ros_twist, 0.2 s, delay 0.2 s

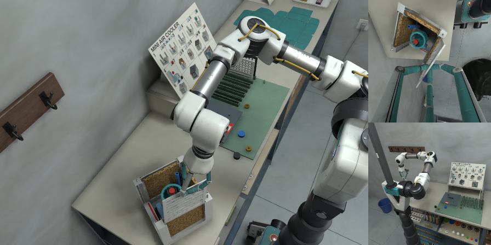R 401 241 353, 18 20 -96, -84 54 -5, 3, tips 0 -8 200, 6 4 199, -7 4 200. Base. Camera 148 586 1217, 36 -52 -78, -87 -49 -7

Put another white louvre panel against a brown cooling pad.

twist: {linear: {x: 0.004, y: 0.022, z: -0.023}, angular: {x: -0.11, y: 0.05, z: 0.00}}
gripper: {position: 0.000}
thumb: {thumb_x: 0.000, thumb_y: 0.000, thumb_z: 0.000}
index: {index_x: 0.000, index_y: 0.000, index_z: 0.000}
middle: {middle_x: 0.000, middle_y: 0.000, middle_z: 0.000}
cmd_vel: {linear: {x: 0.000, y: 0.000}, angular: {z: 0.00}}
